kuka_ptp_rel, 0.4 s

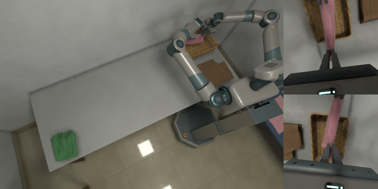R joints 110 21 -115 88 97 -67 -25, 718 -92 281, 24 0 -97, 97 0 24, 12. L joints 107 22 -110 88 94 -71 -25, 718 93 282, 24 0 -97, -97 0 -24, 9. Torso joints 775. Base. Camera -63 832 1519, 30 -14 -94, -34 -94 3

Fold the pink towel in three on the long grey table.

R: PTP_REL {A1 0.11, A2 -0.22, A3 0.00, A4 0.09, A5 -0.02, A6 -0.09, A7 0.28}
R: GRIP(6.2)
L: PTP_REL {A1 0.08, A2 0.35, A3 0.00, A4 0.38, A5 -0.06, A6 0.09, A7 0.05}
L: GRIP(6.4)
SET_base({forward -7.8, left 25.1, turn_left 0.25})
